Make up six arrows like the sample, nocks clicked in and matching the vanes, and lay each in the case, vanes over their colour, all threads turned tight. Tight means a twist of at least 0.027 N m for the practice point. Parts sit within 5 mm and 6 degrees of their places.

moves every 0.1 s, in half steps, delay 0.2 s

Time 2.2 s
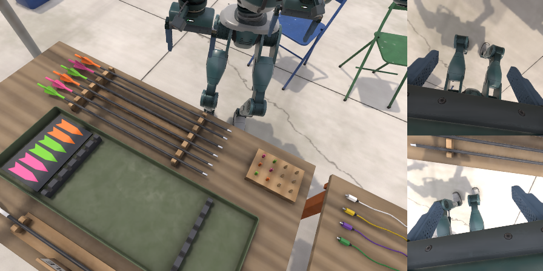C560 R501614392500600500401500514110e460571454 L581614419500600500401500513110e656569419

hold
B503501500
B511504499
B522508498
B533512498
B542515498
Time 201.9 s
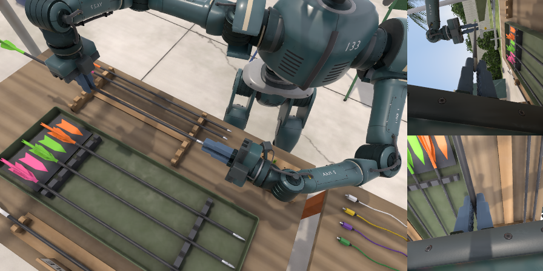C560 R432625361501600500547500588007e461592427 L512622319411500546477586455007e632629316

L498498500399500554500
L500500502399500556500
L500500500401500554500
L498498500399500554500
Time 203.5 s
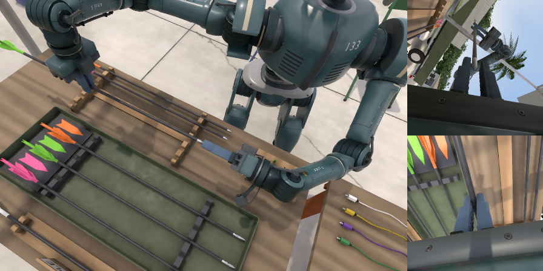C560 R432625361500600500546500589007e461592427 L512622319411500546480409462020e626642325

L511500494
L525500488
L546504481497500496500
R500500500500502500500 L564514480490502489500
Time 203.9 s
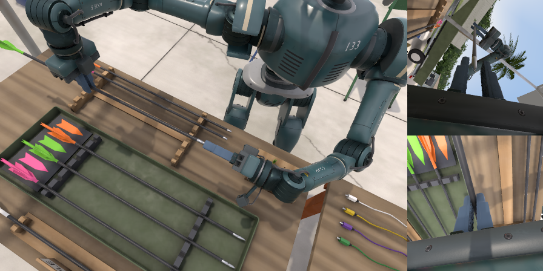C560 R432625361500600500546500589007e461592427 L514622318411500546480409462020e627642325

R500500500500510500500 L576532493476502475500
R500500500500522500500 L580552510461504459500
R500498500500540500500 L584564522452506449500
R500498500500556500500 L587572527449508443500
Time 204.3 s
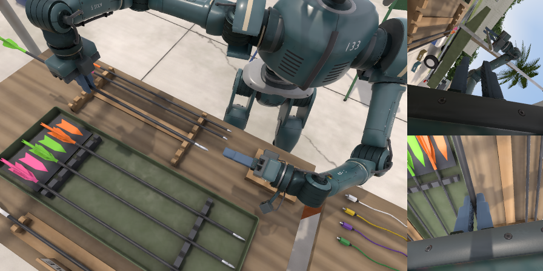C560 R432625361500600500551500586007e461592427 L528627316413518546467409474020e639641321

R500500500500566500500 L591574527448512439500
R500500500500568500500 L593570524448516439500
R500500500500570500500 L595568524450518437500
R500500500500570500500 L595566524454518436500
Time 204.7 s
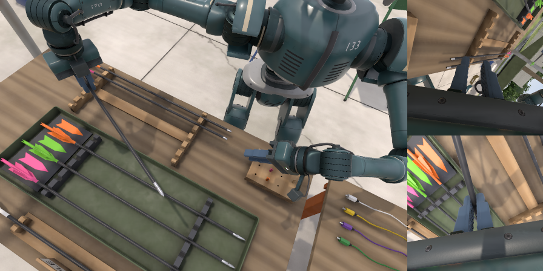C560 R432625361500600500583500555007e461592427 L548643322436569534430429511020e654627313

R500500500500570500500 L594562522458520436500
R500500500500570500500e498508498 L588554521462520439500
R500500500500570500500 L567538516471516454500
R500500500500568500500 L542524510483510470500
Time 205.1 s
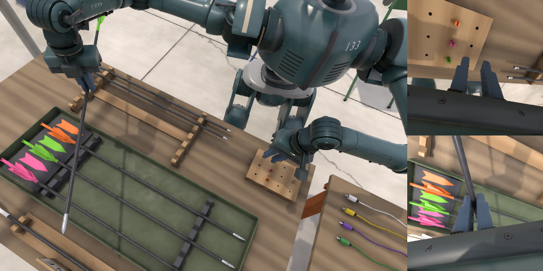C560 R432625361500600500600500504007e461591427 L569657327480597511411478539020e654614309

R500500500500570498500 L521512507494504485500
R500500500500570498500
R500500500500570500500
R500500500500570500500
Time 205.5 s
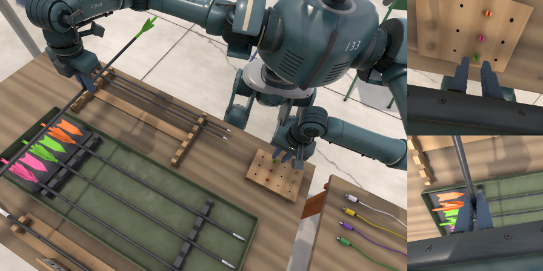C560 R432625361500600500588500452007e461592427 L577662329500600500411500546020e649609308

R500498500502570500500
R500498500502570500500
R500500500500570500500
R500500500500570500500
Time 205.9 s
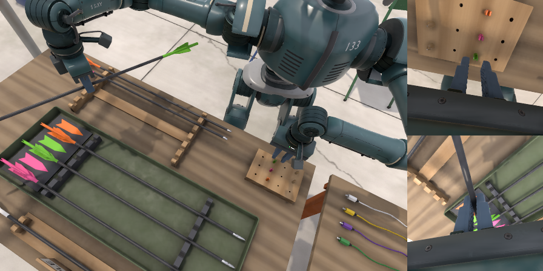C560 R432625361500600500550500413007e461592427 L577661329500600500411500546020e649609308

R500500500500570500500
R500500500500570500500e498508498
R500500500500568500500
R500500500502562500500
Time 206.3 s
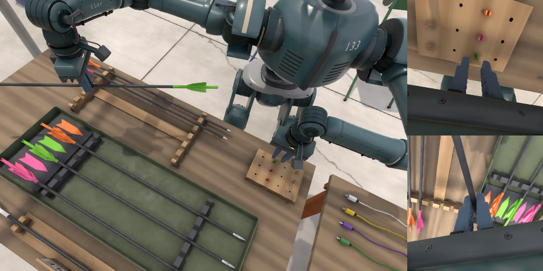C560 R432625361500600500497500400007e461591427 L577661329500600500411500546020e649609308

R500500500502546500500
R500500500500530500500
R500500500500514500500
hold
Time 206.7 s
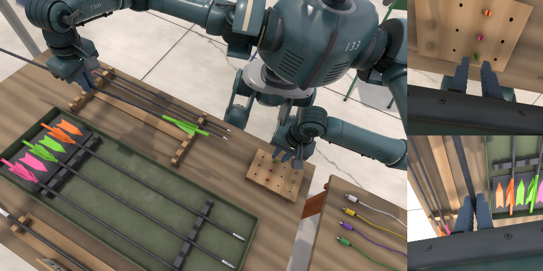C560 R432625361500600500457500410007e461592426 L577661329500600500411500546020e649609308

hold
L500506500
L498512500
L498520500
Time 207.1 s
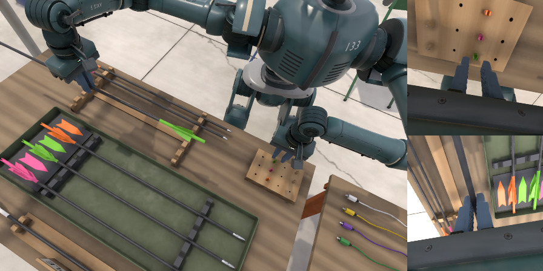C560 R432625361500600500454500411007e461592426 L577662329500600500411500546020e649609308

R500500500500502500500 L500526500
L500528500
L500526500
L500520502
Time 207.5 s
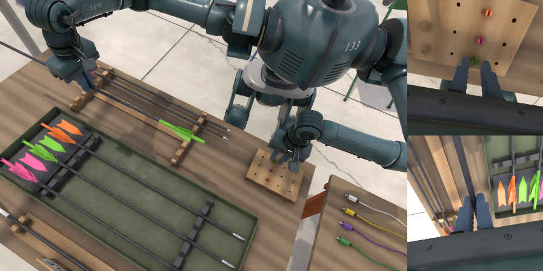C560 R432625361500600500453500412007e461592426 L577666329500600500411500546020e649611308

L500512500
hold
L500502500
L500500500500500500480
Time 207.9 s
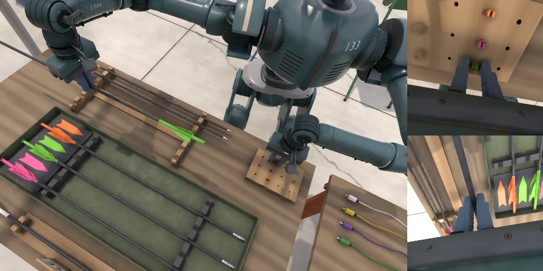C560 R432625361500600500453500412007e461592426 L577670329500600500411500546020e649614309

hold
hold
L500500500
hold
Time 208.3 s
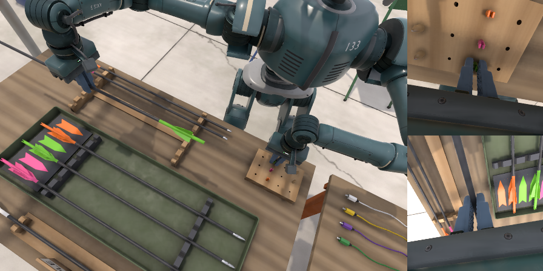C560 R432625361500600500453500412007e461592426 L577670329500600500411500546008e649614309

hold
L500492502
L500482500
L500470500
L498460500500498502500
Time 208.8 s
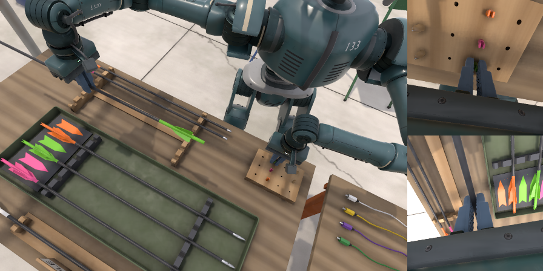C560 R432625361500600500453500412007e461592426 L577670330500600500411500546007e649613309

L485454496508488511500
L470456490515476520500
L453458487525462531500
L443458482532452538500
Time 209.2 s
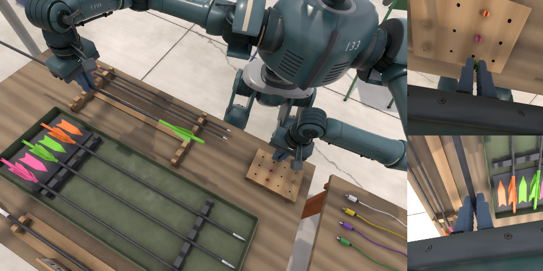C560 R432625361500600500453500412007e461592426 L575661329496600502410495543007e650610308

L436458479540448538500
L436458479544450538500
L436454479550452537500
L438454481554454534500
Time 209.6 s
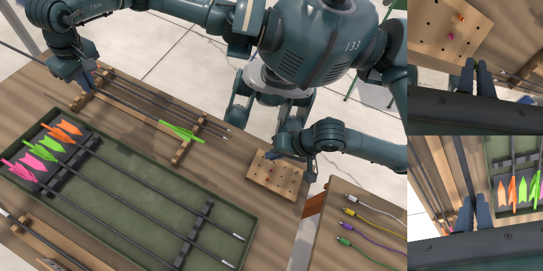C560 R432625361500600500453500412007e461592426 L563652325467593519406466506007e655615309

L438454479557458532500
L438452479561464529500
L440450479565468529500
L442448476567472526500
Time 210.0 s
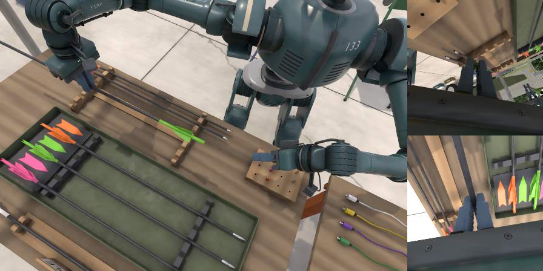C560 R432625361500600500453500412007e461592426 L549642321436568535424451456007e656625313

L444448476570478524500
L444450478570484524500
L445456482562488521500
L446464490551492517500
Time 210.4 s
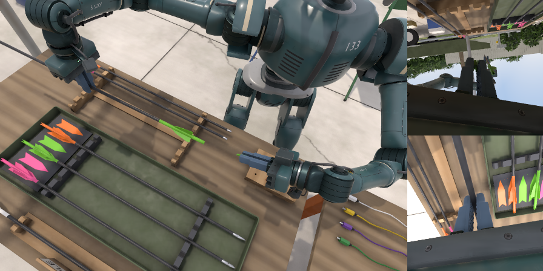C560 R432625361500600500453500412007e461592426 L536630315417531546446472421007e649635317

L448476504534496511500
L452488515517498506500
L464496516
L477500512
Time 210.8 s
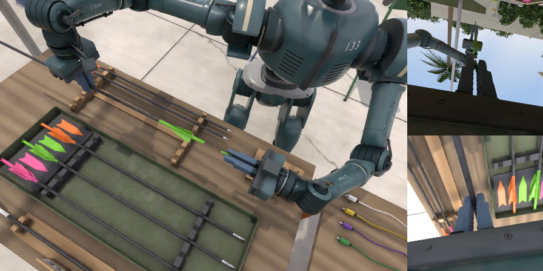C560 R432625361500600500453500412007e461592426 L524622313412501547453499412007e637641322

L489500508
hold
hold
hold
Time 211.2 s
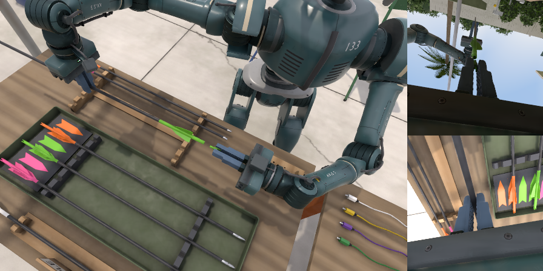C560 R432625361500600500453500412007e461592426 L518622316411500546454500411007e632641323

L500500500496500503500
L496500501487500506500
L492500503483500509500
L493500505481500509500
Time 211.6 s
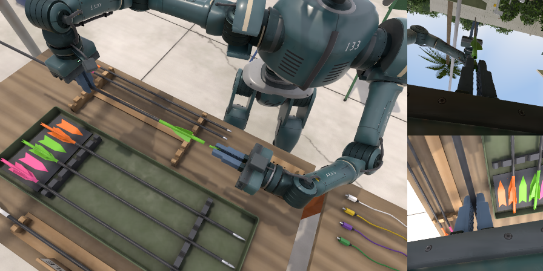C560 R432625361500600500453500412007e461592426 L518622316411500546454497411007e632641323

L493500505481500509500
L492498503481500511500
L492500503485500508500
L492500503
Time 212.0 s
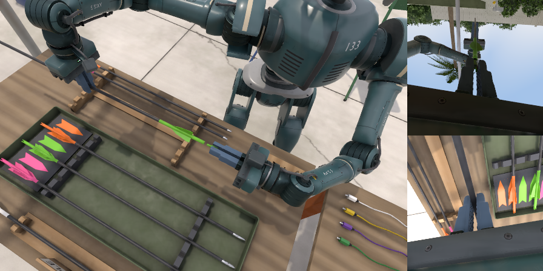C560 R432625361500600500453500412007e461592426 L517621317411500546454481413007e631641323

L492500503
L491500505
L491500505
L493500505
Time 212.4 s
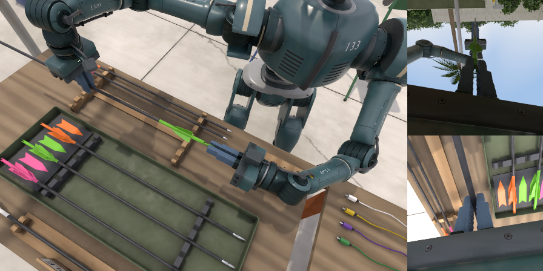C560 R432625361500600500453500412007e461592426 L515621318411500546455476414007e629641324

L492500503
L492500503
hold
L498500502
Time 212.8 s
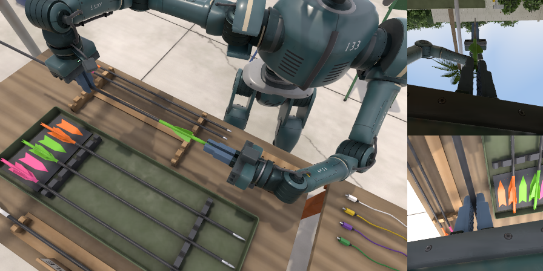C560 R432625361500600500453500412007e461592426 L513621319411500546455476414007e627641324

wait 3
L496500503
L493500505
L489500506
L487500508
L487500510
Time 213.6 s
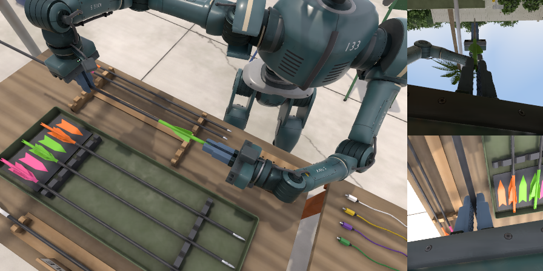C560 R431625362500600500453500412007e461592427 L512621319411500546455476414007e627641324

L487498510
L487498510
hold
hold
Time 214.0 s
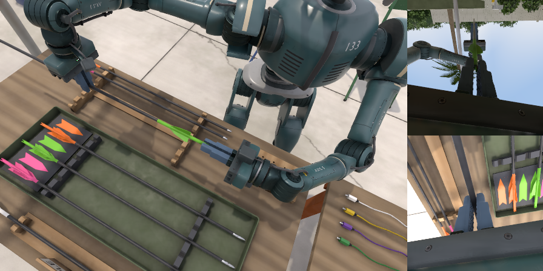C560 R431625362500600501453500412007e461592427 L511622319411500546456476414007e626641324

L492498511
L495498509
L497498507
L501498504
L504498501
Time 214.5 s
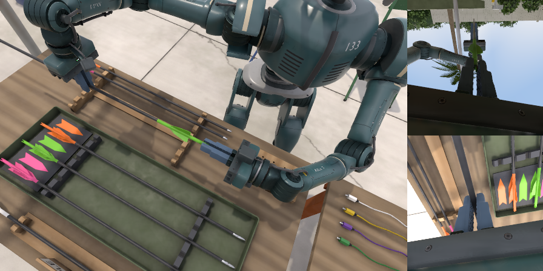C560 R431625362500600501453500412007e461592427 L511622319411500546455476414007e626641324

L506500499
L506500499
L504500497
hold
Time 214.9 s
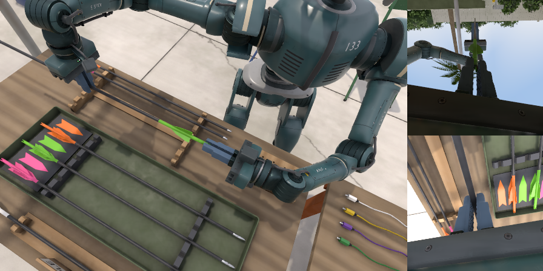C560 R432625361500600500453500412007e461592426 L513621319411500546455476414007e627641324

hold
hold
L502500500500500500513
hold
L502500500
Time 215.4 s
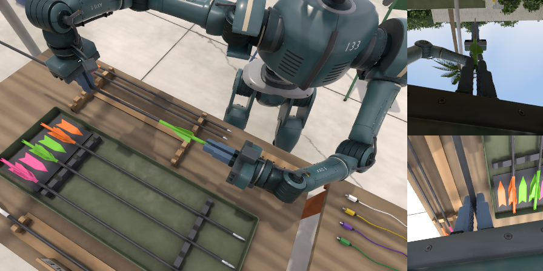C560 R432625361500600500453500412007e461592426 L513621319411500546455476414007e627641324

hold
L506500497
L517500491
R502500498500494500500 L534502483502500498500
